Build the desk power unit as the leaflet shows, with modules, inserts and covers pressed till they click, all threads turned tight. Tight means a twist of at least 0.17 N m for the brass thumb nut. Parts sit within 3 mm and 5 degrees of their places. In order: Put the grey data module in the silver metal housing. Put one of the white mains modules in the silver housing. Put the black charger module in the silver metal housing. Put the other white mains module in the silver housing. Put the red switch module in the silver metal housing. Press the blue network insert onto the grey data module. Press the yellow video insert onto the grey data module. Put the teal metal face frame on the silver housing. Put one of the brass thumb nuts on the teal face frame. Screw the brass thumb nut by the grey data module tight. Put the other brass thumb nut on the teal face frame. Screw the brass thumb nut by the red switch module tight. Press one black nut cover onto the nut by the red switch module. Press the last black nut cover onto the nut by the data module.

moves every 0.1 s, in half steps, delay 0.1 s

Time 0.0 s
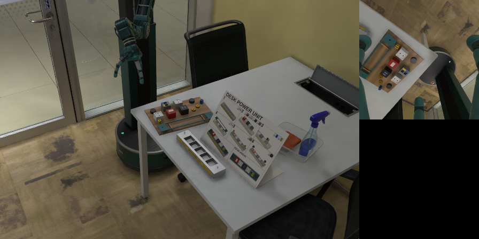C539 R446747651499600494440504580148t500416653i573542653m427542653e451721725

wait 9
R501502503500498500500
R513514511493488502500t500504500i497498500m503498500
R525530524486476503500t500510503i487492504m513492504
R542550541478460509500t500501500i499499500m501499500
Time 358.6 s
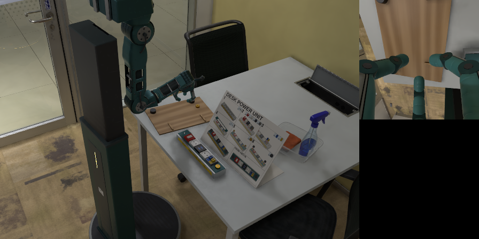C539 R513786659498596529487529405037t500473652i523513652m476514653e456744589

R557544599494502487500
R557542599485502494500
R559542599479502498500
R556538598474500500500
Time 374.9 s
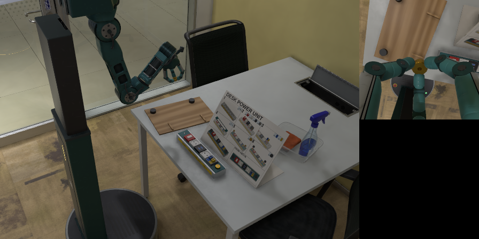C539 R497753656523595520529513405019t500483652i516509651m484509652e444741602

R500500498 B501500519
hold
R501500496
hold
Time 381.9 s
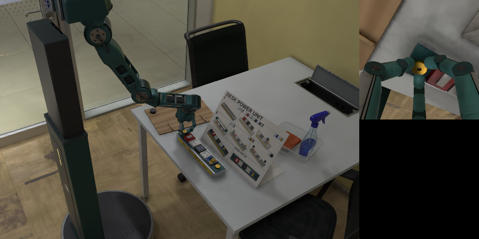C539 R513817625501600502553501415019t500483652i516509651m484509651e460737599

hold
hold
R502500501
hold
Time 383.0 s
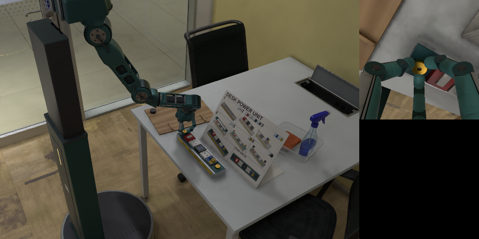C539 R513817625501600501553501415019t500483652i516509652m484509652e460737599

Rt500502499i497498499m503498499
Rt500499500i501500500m499500500
Rt500499500i501501500m499501500
Rt500498500i502501500m499501500
Rt500498500m498501500
Rt500498500i502501500
Ri501500500
Rt500498500i501501500
Rt500498500i501501500m499501500
Rt500498500
hold
Rt500499500i501501500
hold
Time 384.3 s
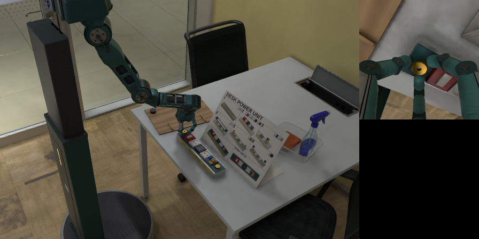C539 R513817625501600502553501415030t500477652i520512652m480512652e460737599

hold
R501486498499500502500t500499500
R501472496497500501500t500503499i496498499m504498499
R501478496497500501500t500501500i499499500m501499500
R498492499t500504501i497498501m503498501
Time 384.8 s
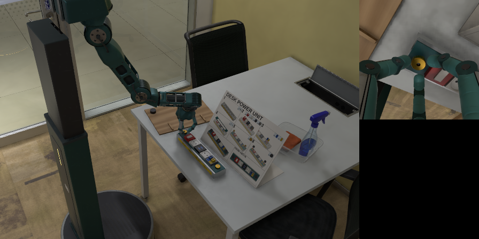C539 R513813625500600501553500415028t500478652i519511652m481511652e460738599

Rt500503501i497498501m503498501
Rt500504500
Rt500505500i495497500m505497500
Rt500505500i495497500m505497500
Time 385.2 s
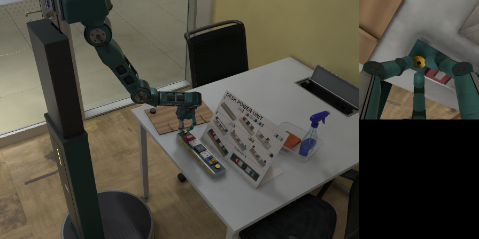C539 R513813625499600500553500415020t500481652i516509653m484509653e460738599

Rt500505500i495497500m505497500
Rt500505500i495497500m505497500
Rt500503499i496498498m504498498
Rt500508496i490494494m510494494
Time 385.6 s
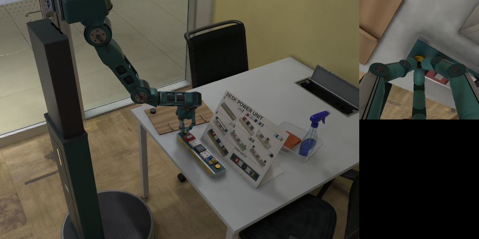C539 R513813625499600500553500415007t500488652i510506653m490506653e460738599

Rt500501500i498499499m502499499
Rt500504498i494496497m506496497
hold
Rt500507496i490494494m510494494
Rt500501500i497498499m503498499
Rt500500501i499499500m501499500
R500502500
R500504500t500499501i502501501m498501501
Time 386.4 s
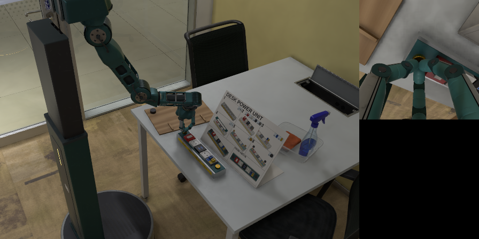C539 R513813625500600500553500415001t500491652i507504651m493504652e460738599

R500510500
R500516500500508500500
R500514500500544500500
R500514500500586500500
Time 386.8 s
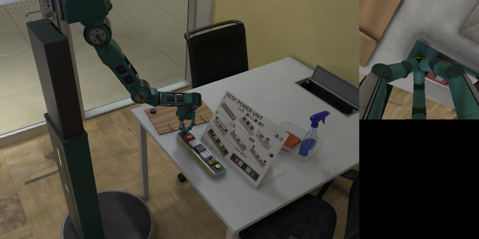C539 R513814625500600500548501413002t500490652i508505652m492505652e460737599

R501514498500608500500m499501501
R501514498500612500500t500499501i501501501
R501514498498612499500
R501514498498610499500
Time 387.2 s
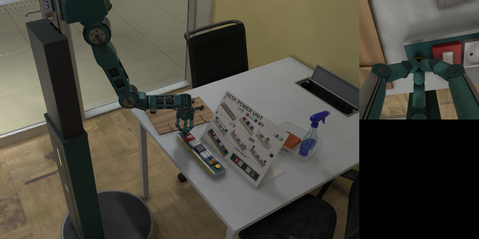C539 R513814625500600501475501403002t500490652i508505652m492505652e447743596

R501514498500602500500m498501501
R499514497500596500500i502501501
R501510498498572499500i502501502
R501500498498536499500t500498502i503502502m498501502
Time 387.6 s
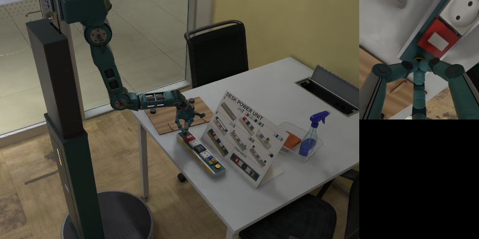C539 R513814625500600501417501444002t500491652i508505652m492505652e437745596

R501496498498490499500
R500496500500446500500t500498501
R500498500500418500500t500499500i500500499m501500500
R500500500500404500500t500501499i499499499
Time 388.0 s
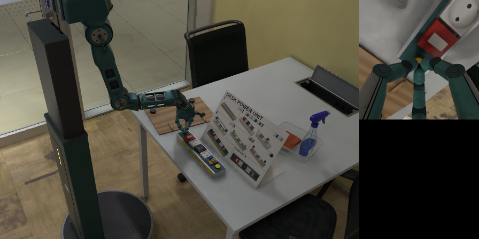C539 R513813625500600500428500430007t500489654i511506654m490506654e436746596

R500500500500394500500m501499499
R502500499502392501500
R504500499502392501500
R502498501500390500500
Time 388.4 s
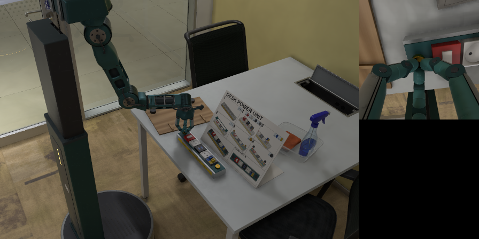C539 R513813625500600500496500400004t500489653i509505653m491505653e446743596

R500498500500390500500
R500500500499392502500
R501500498499392502500
R502500501499390502500
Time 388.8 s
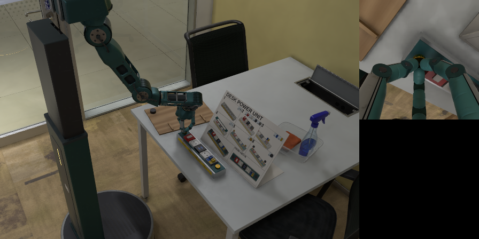C539 R513813625500600501569500427004t500490653i509505652m491505653e461737599

R502500501498390499500
R501498503498392499500
R499498502499392502500
R499498502499392502500
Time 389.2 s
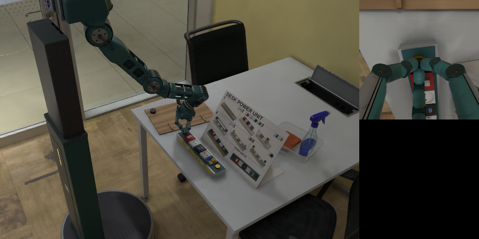C539 R513813625500600500600500499004t500490653i509505652m491505653e472729606

R500500500500392500500
R498500499498392499500
R497500501498392499500
R499500502501392498500
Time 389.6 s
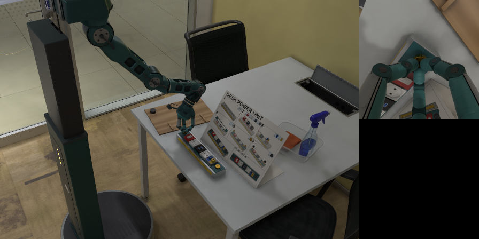C539 R513813625499600500571501571004t500490653i509505652m491505653e472728613

R500500500501392498500
R498500499498392499500
R497502501498392499500
R497502501500392500500
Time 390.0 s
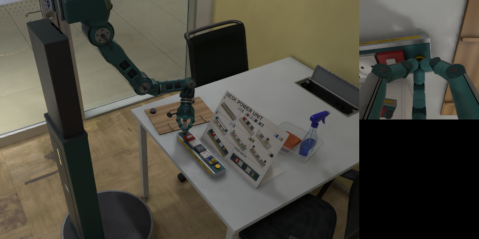C539 R513813625500600500499500600004t500490653i509505652m491505653e459735613

R498500499501392498500
R498500499501392498500
R498500499501392498500
R500500500501392498500
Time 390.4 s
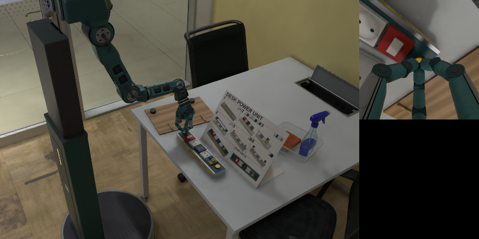C539 R513813625500600499428500570004t500490653i509505652m491505653e445742606

R500502500500392500500
R501502498502400501500
R501500498503408499500
R500506500503436499500
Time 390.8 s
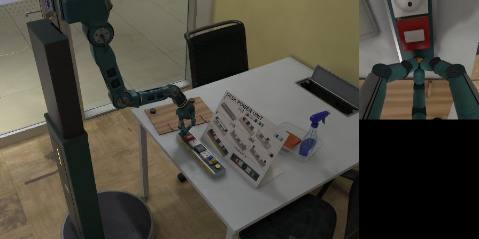C539 R513813625500600500400500501004t500490653i509505652m491505653e436745599

R500514500
R498516499500518500500
R498516499499558502500
R498516499499584502500
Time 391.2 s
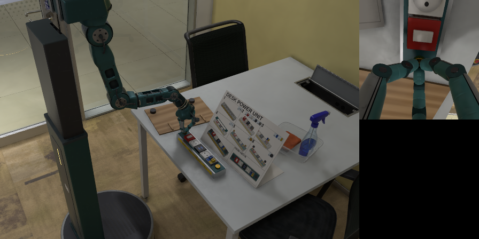C539 R513814625501600500400501492004t500490652i509505652m491505652e435745598

R498516499499600502500
R498516499499610502500
R498516499499612502500
R498514499499598502500i499500501
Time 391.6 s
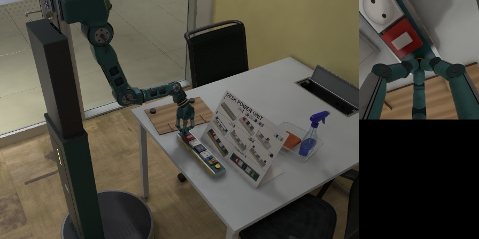C539 R513814625501600500420500559003t500490652i509505652m492505652e441744603

R500514500497560501500
Rt500499501
Rm499501501
hold
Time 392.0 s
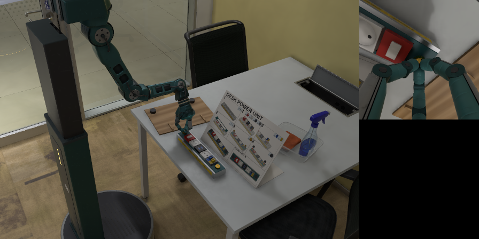C539 R513814625501600499445501584003t500490652i509505652m492505652e448741607

R500514500500514500500
R500516500500554500500
R500516500500592500500t500498501m498501501
R500516500499608502500
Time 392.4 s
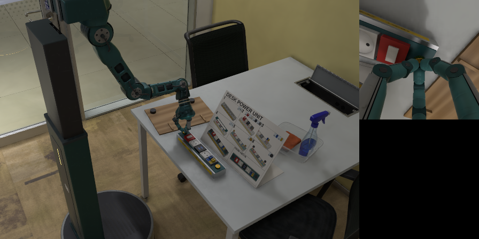C539 R513814625501600500467500594003t500490652i509505652m492505652e450740609

R502516501499612502500
R502516501499612502500
R502516501500610500500
R503516499500612500500
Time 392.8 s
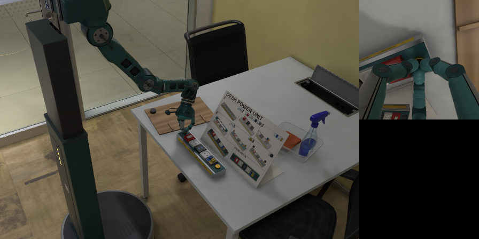C539 R513814625500600500544500590003t500490652i509505652m492505652e465732614

R503516499499612502500
R503516499499610502500t500498501
R503516499500610500500m497501501
R501516496498612499500
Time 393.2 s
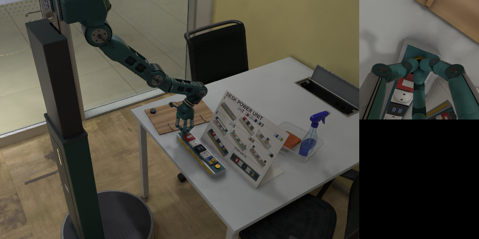C539 R513814625500600500595500531003t500490652i508505652m492505652e476724612

R501516496498612499500
R501516496499612502500
R499516496500612500500
R499516496500610500500
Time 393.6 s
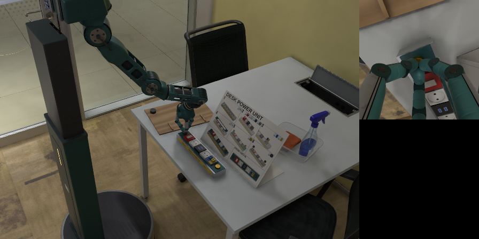C539 R513814625500600501588501453003t500489652i508504652m491505652e471730604

R499516496499610502500m498501502
R499516497499610502500t500499501i502501501
R497516497497612501500
R497516497498610499500
